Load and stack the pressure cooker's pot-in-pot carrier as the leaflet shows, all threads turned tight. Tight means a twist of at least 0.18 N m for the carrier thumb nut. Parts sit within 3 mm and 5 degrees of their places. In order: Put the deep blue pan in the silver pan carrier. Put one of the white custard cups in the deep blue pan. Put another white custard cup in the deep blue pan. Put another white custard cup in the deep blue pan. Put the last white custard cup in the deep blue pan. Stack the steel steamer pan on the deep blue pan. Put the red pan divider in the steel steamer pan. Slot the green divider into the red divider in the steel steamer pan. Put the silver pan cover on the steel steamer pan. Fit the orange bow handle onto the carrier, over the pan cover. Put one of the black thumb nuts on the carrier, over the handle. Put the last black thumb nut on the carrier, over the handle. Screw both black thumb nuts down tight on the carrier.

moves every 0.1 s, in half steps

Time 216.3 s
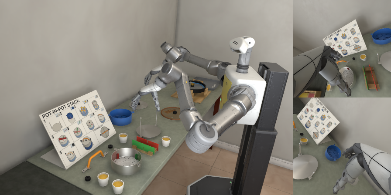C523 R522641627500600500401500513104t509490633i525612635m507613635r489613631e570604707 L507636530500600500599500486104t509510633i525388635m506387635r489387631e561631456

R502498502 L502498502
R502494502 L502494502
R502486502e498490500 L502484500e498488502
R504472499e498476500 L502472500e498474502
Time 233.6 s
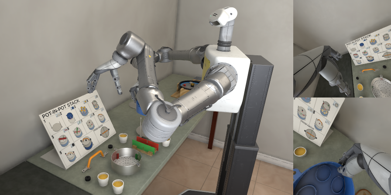C523 R496662604527595483420532551000t517542634i525556634m507555635r489547560e541600678 L462598489500600500599500486104t509510633i525388635m506387635r489387631e517593415

Rt500518493m499490494
Rt500518493m499489494
R504502501500498498500t500518493
R506508501502492498500t500518492
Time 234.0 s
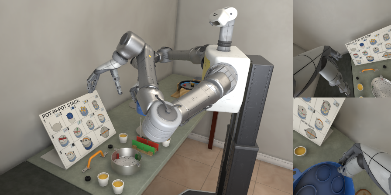C523 R496662604528595484420532550000t517542634i525556634m506555635r489547560e541601678 L462598489500600500599500486104t509510633i525388635m506387635r489387631e517593415

R506516501502492498500t500518493
R504524499t500518493
R504534499t499518493i499494498
R502542502t499519493
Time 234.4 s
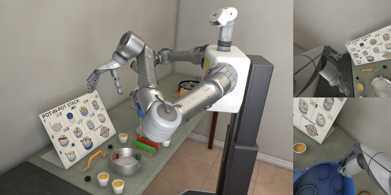C523 R496669604529595485419533548000t517542634i526557635m506555635r489547560e541603678 L462598489500600500599500486104t509510633i525388635m506387635r489387631e517593415

R502544502t499519493
R502536500t499519493
R504524499t499518493
Rt499518493
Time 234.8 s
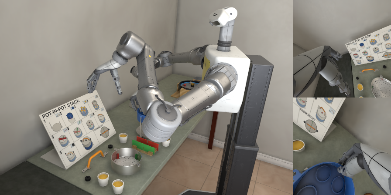C523 R497676605529595485419533548000t517542634i526556635m506555635r489547560e542608677 L462598489500600500599500486104t509510633i525388635m506387635r489387631e517593415

Rt499518493
R502496500t499518493
Rt499518493
R502498500t499518493
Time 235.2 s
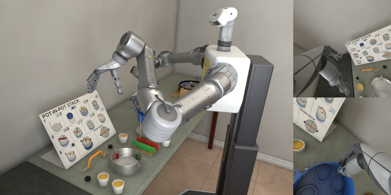C523 R496676604529595485419532548000t517542634i526556635m506555635r489547560e542608677 L462598489500600500599500486104t509510633i525388635m506387635r489387631e517593415

R502498500498498502500t499518493
R502502500t499518493
R502504500t499518493
R502508500t499518493
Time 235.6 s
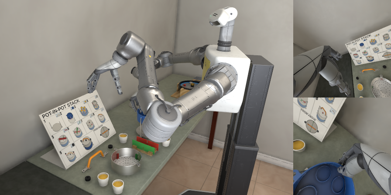C523 R496677604528595485418532547000t517542634i526556635m506555635r489547560e542608677 L462598489500600500599500486104t509510633i525388635m506387635r489387631e517593415

R502508500t499518493
R502506502t499518493
Rt498518493
Rt498518493
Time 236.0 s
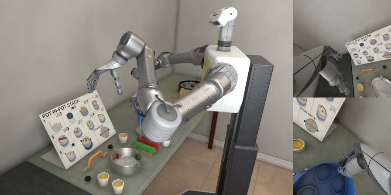C523 R496679604528595485418531547000t517542634i526556635m506555635r489547560e543609677 L462598489500600500599500486104t509510633i525388635m506387635r489387631e517593415

Rt498518493
Rt498518493
R502502500t498518493
R502508500t498518493
R502518500498502500500t498518493
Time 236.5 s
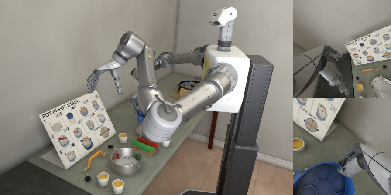C523 R496680604528595485418532547000t517542634i526556635m506555635r489547560e543610677 L462598489500600500599500486104t509510633i525388635m506387635r489387631e517593415

R502526500t498518493
R502532500t498518493
R502534500t498518493
R502532500t498519493
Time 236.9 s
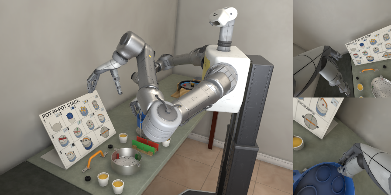C523 R496687604528595484418532548000t517542634i526556635m506555635r489547560e543613676 L462598489500600500599500486104t509510633i525388635m506387635r489387631e517593415

R502532500t498518493
R502532500t498518493
R502532500t498518493
R504526501t498518493
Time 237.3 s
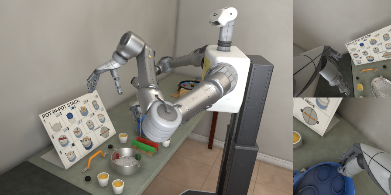C523 R496695604528595485418532548000t517542634i526556635m506555635r489547560e544617675 L462598489500600500599500486104t509510633i525388635m506387635r489387631e517593415

R502520502t498518493
R502512500t498518493
Rt498518493i498495498
Rt498519492
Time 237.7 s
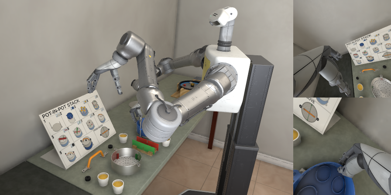C523 R496698604527595485418531548000t517542634i525557635m506555635r489547560e544619674 L462598489500600500599500486104t509510633i525388635m506387635r489387631e517593415

Rt497518493
Rt497518493i499494498
R502500502500500500500t498509497i500497499m500494497
Rt500499500i500500499m500499500
Ri500501500m500501500
hold
R502498500t500500499i500501501m500502500
Rt500499500i500502500m500502500
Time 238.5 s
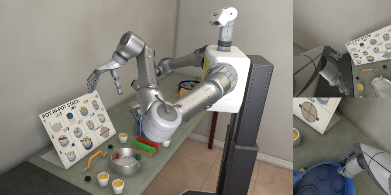C523 R496698604527595485418531548002t517539634i525558635m507557635r489547560e544619674 L462598489500600500599500486104t509510633i525388635m506387635r489387631e517593415

Rt499496500i500506500m500506500
Rt499491500i500509500m500511500r500498505
Rt499493500
Rt499497500r500499506
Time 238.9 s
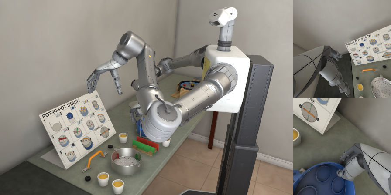C523 R496698604527595485418531548019t516532634i525567635m507567635r489545565e544619674 L462598489500600500599500486104t509510633i525388635m506387635r489387631e517593415

Rt500501500i500502500r500499506
Rr500499505
hold
Rr500499502
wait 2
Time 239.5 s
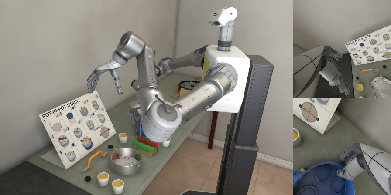C523 R496698604527595485418531548019t516533634i525568635m507568635r489543571e544619674 L462598489500600500599500486104t509510633i525388635m506387635r489387631e517593415

R502488500
R502476500
R502464502
R502458500
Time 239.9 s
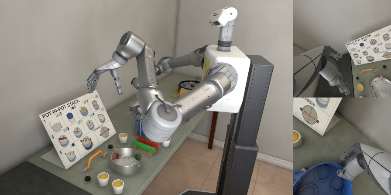C523 R497695604527595485418531548019t516533634i525568635m507568635r489543571e544616675 L462598489500600500599500486104t509510633i525388635m506387635r489387631e517593415

R502462500
R502470500
hold
R502494500
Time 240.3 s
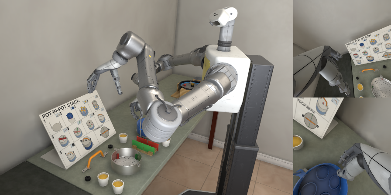C523 R496688604527595485418531548019t516533634i525568635m507568635r489543571e543613676 L462598489500600500599500486104t509510633i525388635m506387635r489387631e517593415

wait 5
R502500502
hold
hold
hold
Rt500499501i500502501
Rt498490502i499513503m499492494
Rt496475503i496528503m499480474
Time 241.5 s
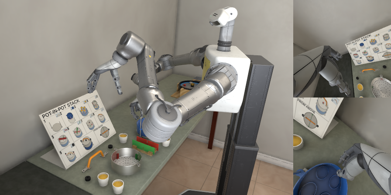C523 R497688604527595485418531548022t515531635i525572637m506566634r489543571e543613676 L462598489500600500599500486104t509510633i525388635m506387635r489387631e517593415

Rt494464500i493536499m500481458
Rt495469497i493529496m501489459
Rt497480496i495516496m501500474
Rm501500488
